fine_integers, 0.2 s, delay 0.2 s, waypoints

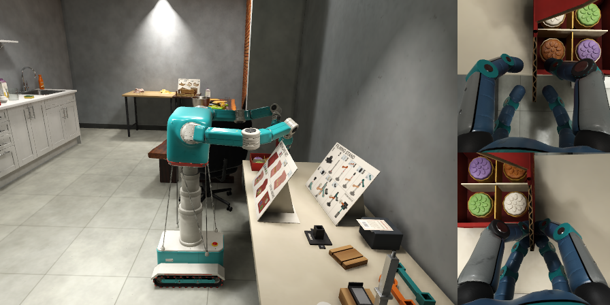R 585 -96 175, 2 62 -79, 67 -59 -45, 2, tips 0 -8 122, 7 0 123, 0 7 122, -8 0 123. L 593 140 174, -1 -61 -79, -72 -54 43, 35, tips 0 25 123, 25 0 123, 0 -24 123, -24 0 123. Base. Camera 180 -1750 700, 4 95 -32, 100 -3 3
58542,-9583,17454,-23403,-8986,-3371,184,0,-826,12164,651,0,12261,0,698,12248,-788,0,12261,59287,14012,17441,23087,-9929,3250,3529,0,2462,12321,2456,0,12333,0,-2407,12317,-2417,0,12284,0,0,0

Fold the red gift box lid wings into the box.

58562,-9611,17567,-23393,-8983,-3353,0,100,798,11056,-1655,700,10559,200,-2001,10149,1611,800,10462,59270,14052,17465,23069,-9764,3248,2354,0,1783,12325,1728,0,12339,0,-1768,12322,-1913,0,12286,-47,-6,11
